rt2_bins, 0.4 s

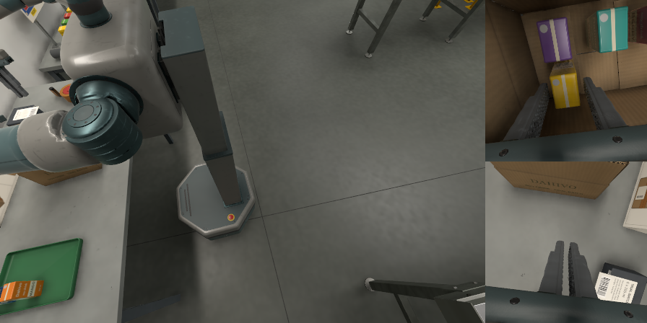R 667 -363 248, -3 26 -96, 99 10 0, 8. L 654 -85 101, 0 0 -100, -100 -9 0, 54. Base. Camera -153 550 840, -7 -48 -88, -97 24 -5

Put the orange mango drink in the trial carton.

0 128 128 128 128 128 128 237 128 128 203 128 128 128 148 128 128 128
